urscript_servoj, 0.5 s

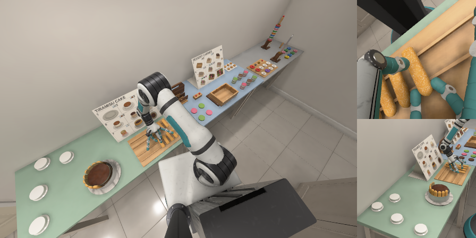R joints -27 57 96 5 66 4, 389 192 42, -60 -21 -77, 73 24 -64, 45, tips 0 -30 145, 106 -34 135, 19 24 145, -20 24 145, -106 -34 135. Torso joints 756. Base. Camera 9 167 888, 51 -17 -84, -31 -95 0
servoj([-0.4694, 1.0035, 1.6680, 0.0933, 1.1587, 0.0746])
rq_move(182)
set_thumb([0.000, -0.030, 0.145])
set_index([0.106, -0.034, 0.135])
set_middle([0.019, 0.024, 0.145])
set_ring([-0.020, 0.024, 0.145])
set_little([-0.106, -0.034, 0.135])
set_torso([0.756])
set_base([0.000, 0.000, 0.0000])

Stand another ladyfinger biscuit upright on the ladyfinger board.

servoj([-0.4866, 0.9349, 1.7243, 0.0917, 1.1176, 0.0686])
rq_move(211)
set_thumb([0.000, -0.027, 0.145])
set_index([0.094, -0.031, 0.143])
set_middle([0.016, 0.021, 0.145])
set_ring([-0.016, 0.022, 0.145])
set_little([-0.098, -0.031, 0.141])
